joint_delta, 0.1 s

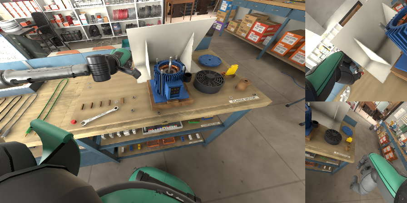R joints 119 96 -72 128 98 -87 24, 381 -331 275, 1 1 -100, 99 17 1, 11, tips 18 29 106, 17 66 108, 7 43 74, -10 40 66, -22 39 60. L joints 128 86 -126 138 17 -64 75, 511 309 140, 49 23 -84, -86 -4 -51, 0, tips 15 -38 124, 16 -58 125, 7 -45 62, -10 -42 56, -22 -42 51. Torso joints 225. Base. Head 21 43. Camera 139 30 410, 58 26 -77, 36 -93 -5

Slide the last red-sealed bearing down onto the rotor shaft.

R496502496502497505500501t500499500i500500499m500500500r500500500l501500499 L440589481459350644563500t501486495i502514495r500500500l501501500 T503 B500500500
